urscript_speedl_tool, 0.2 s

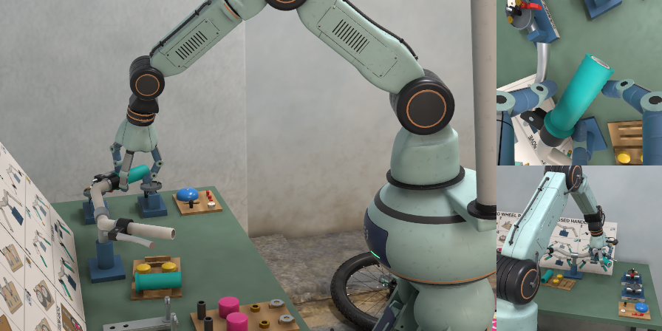R -273 583 1610, -23 96 19, 73 30 -61, 58, tips 0 -37 146, 31 19 146, -32 20 146. Base. Camera 733, 0 33 94, 100 1 0

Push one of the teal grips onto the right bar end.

speedl(in_tool([0.000, 0.000, 0.000, 0.00, 0.00, 0.00]), a=5)
rq_move(158)
set_thumb([0.000, 0.000, 0.000])
set_index([0.000, 0.000, 0.000])
set_middle([0.000, 0.000, 0.000])
set_base([0.000, 0.000, 0.00])
